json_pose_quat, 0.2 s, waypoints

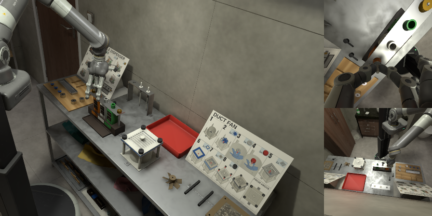R 420 -314 197, -4 0 -100, -100 6 4, 3, tips 0 -15 176, 30 98 175, 0 11 178, -30 98 175. Base. Camera -779 -708 978, 82 2 -57, 11 -99 13
{"arm": {"position": [0.420, -0.314, 0.197], "rotation": [0.015, 0.686, -0.727, -0.017], "gripper": 0.003, "thumb": [0.000, -0.015, 0.176], "index": [0.030, 0.098, 0.175], "middle": [0.000, 0.011, 0.178], "ring": [-0.030, 0.098, 0.175]}, "base": [0.000, 0.000, 0.000]}

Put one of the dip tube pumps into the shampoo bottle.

{"arm": {"position": [0.420, -0.314, 0.193], "rotation": [0.015, 0.686, -0.727, -0.016], "gripper": 0.000, "thumb": [0.000, -0.007, 0.172], "middle": [0.000, -0.003, 0.172]}}
